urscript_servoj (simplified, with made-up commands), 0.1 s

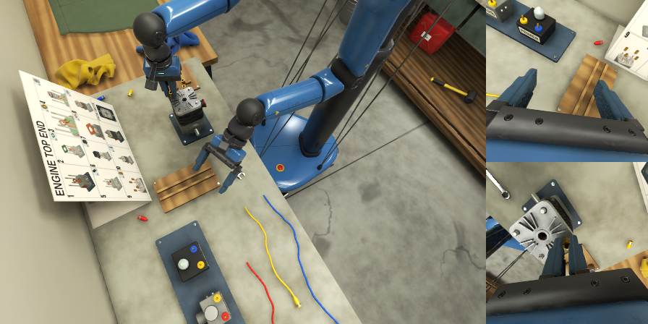R joints -38 48 46 0 -94 129, 561 166 175, 0 1 -100, 100 -2 0, 12. L joints 23 -13 111 -22 -52 -152, 448 445 127, 54 55 -64, 71 -70 0, 94. Torso joints 824. Base. Camera 398 713 853, -6 -39 -92, -100 8 3
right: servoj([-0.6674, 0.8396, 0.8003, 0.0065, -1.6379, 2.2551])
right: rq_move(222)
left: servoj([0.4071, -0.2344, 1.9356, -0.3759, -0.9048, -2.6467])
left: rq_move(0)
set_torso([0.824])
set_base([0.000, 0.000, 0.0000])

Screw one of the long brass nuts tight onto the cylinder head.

right: servoj([-0.6663, 0.8376, 0.8001, 0.0050, -1.6334, 2.7338])
right: rq_move(237)
left: servoj([0.4056, -0.2332, 1.9343, -0.3773, -0.9058, -2.6453])
set_base([0.000, 0.000, -0.0003])
